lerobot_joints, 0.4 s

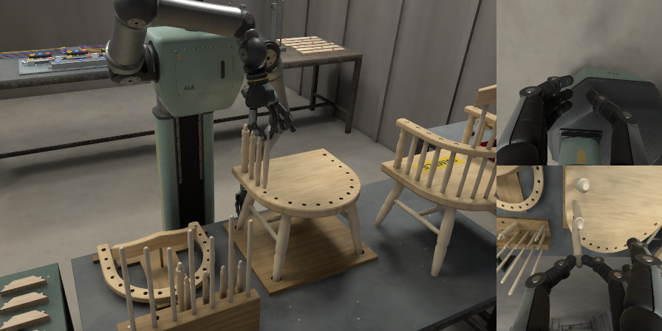R joints 129 7 -100 111 -68 20 98, 442 73 1048, 23 11 -97, -18 98 7, 5, tips 0 -13 145, 23 78 145, 0 10 146, -23 78 145. L joints -10 29 -118 48 25 -24 -74, -141 296 321, 0 -2 -100, 100 1 0, 20, tips 0 20 145, 23 -18 146, 0 -18 146, -23 -18 146. Torso joints 665. Base. Camera 1429 -475 1566, -78 39 -48, 43 90 3
{"right_j1.pos": 129.2, "right_j2.pos": 7.2, "right_j3.pos": -99.9, "right_j4.pos": 110.6, "right_j5.pos": -67.7, "right_j6.pos": 19.8, "right_j7.pos": 97.6, "right_grip.pos": 4, "right_thumb_x.pos": 0.0, "right_thumb_y.pos": -13.1, "right_thumb_z.pos": 144.6, "right_index_x.pos": 23.0, "right_index_y.pos": 78.0, "right_index_z.pos": 145.5, "right_middle_x.pos": 0.0, "right_middle_y.pos": 10.1, "right_middle_z.pos": 146.4, "right_ring_x.pos": -23.0, "right_ring_y.pos": 77.5, "right_ring_z.pos": 145.4, "left_j1.pos": -10.0, "left_j2.pos": 28.7, "left_j3.pos": -118.2, "left_j4.pos": 48.4, "left_j5.pos": 25.2, "left_j6.pos": -23.9, "left_j7.pos": -73.8, "left_grip.pos": 16, "left_thumb_x.pos": 0.0, "left_thumb_y.pos": 19.9, "left_thumb_z.pos": 144.8, "left_index_x.pos": 23.0, "left_index_y.pos": -17.7, "left_index_z.pos": 146.3, "left_middle_x.pos": 0.0, "left_middle_y.pos": -17.7, "left_middle_z.pos": 146.3, "left_ring_x.pos": -23.0, "left_ring_y.pos": -17.7, "left_ring_z.pos": 146.3, "t1.pos": 665.2, "forward.pos": 0.0, "left.pos": 0.0, "turn_left.pos": 0.0}

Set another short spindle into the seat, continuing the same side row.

{"right_j1.pos": 127.4, "right_j2.pos": 6.3, "right_j3.pos": -100.6, "right_j4.pos": 110.9, "right_j5.pos": -66.9, "right_j6.pos": 17.7, "right_j7.pos": 98.4, "right_grip.pos": 0, "right_thumb_x.pos": 0.0, "right_thumb_y.pos": -4.8, "right_thumb_z.pos": 141.6, "right_index_x.pos": 23.0, "right_index_y.pos": 77.9, "right_index_z.pos": 145.5, "right_middle_x.pos": 0.0, "right_middle_y.pos": -2.0, "right_middle_z.pos": 141.4, "right_ring_x.pos": -23.0, "right_ring_y.pos": 77.4, "right_ring_z.pos": 145.5, "left_j1.pos": -10.0, "left_j2.pos": 28.7, "left_j3.pos": -118.2, "left_j4.pos": 48.4, "left_j5.pos": 25.2, "left_j6.pos": -23.9, "left_j7.pos": -73.8, "left_grip.pos": 16, "left_thumb_x.pos": 0.0, "left_thumb_y.pos": 19.8, "left_thumb_z.pos": 144.8, "left_index_x.pos": 23.0, "left_index_y.pos": -18.6, "left_index_z.pos": 146.7, "left_middle_x.pos": 0.0, "left_middle_y.pos": -18.6, "left_middle_z.pos": 146.7, "left_ring_x.pos": -23.0, "left_ring_y.pos": -18.6, "left_ring_z.pos": 146.7, "t1.pos": 665.2, "forward.pos": -0.2, "left.pos": -0.2, "turn_left.pos": 0.0}
